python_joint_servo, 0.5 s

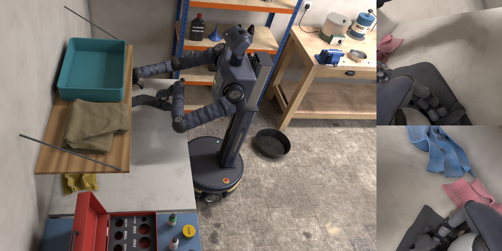R joints 58 15 -50 65 45 -64 6, 694 -65 820, 0 0 -100, 87 49 0, 2, tips 15 37 124, 20 54 126, 4 56 125, -14 58 123, -30 59 111. L joints 68 16 -90 112 34 -78 69, 437 -81 821, 0 0 -100, -86 51 0, 8, tips 16 -38 123, 21 -60 125, 4 -62 125, -13 -61 123, -29 -61 111. Torso joints 631. Base. Camera 597 1382 2204, -17 -66 -73, -99 10 13
right.servo_j([1.012, 0.260, -0.877, 1.138, 0.788, -1.110, 0.107])
right.gripper.move(0.002)
right.move_thumb(0.015, 0.037, 0.124)
right.move_index(0.020, 0.054, 0.126)
right.move_middle(0.004, 0.056, 0.125)
right.move_ring(-0.014, 0.058, 0.123)
right.move_little(-0.030, 0.059, 0.111)
left.servo_j([1.188, 0.272, -1.573, 1.959, 0.595, -1.357, 1.201])
left.gripper.move(0.008)
left.move_thumb(0.016, -0.038, 0.123)
left.move_index(0.021, -0.060, 0.125)
left.move_middle(0.004, -0.062, 0.125)
left.move_ring(-0.013, -0.061, 0.123)
left.move_little(-0.029, -0.061, 0.111)
torso.move(0.631)
base.move(0.000, 0.000, 0.000)

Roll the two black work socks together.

right.servo_j([1.029, 0.236, -0.877, 1.091, 0.791, -1.097, 0.091])
right.gripper.move(0.056)
right.move_thumb(0.015, 0.011, 0.125)
right.move_index(0.021, 0.082, 0.126)
right.move_middle(0.004, 0.082, 0.125)
right.move_ring(-0.013, 0.082, 0.122)
right.move_little(-0.027, 0.084, 0.109)
left.servo_j([1.182, 0.285, -1.576, 1.989, 0.587, -1.370, 1.212])
left.gripper.move(0.056)
left.move_thumb(0.015, -0.011, 0.124)
left.move_index(0.021, -0.083, 0.125)
left.move_middle(0.004, -0.082, 0.125)
left.move_ring(-0.012, -0.083, 0.121)
left.move_little(-0.028, -0.085, 0.109)
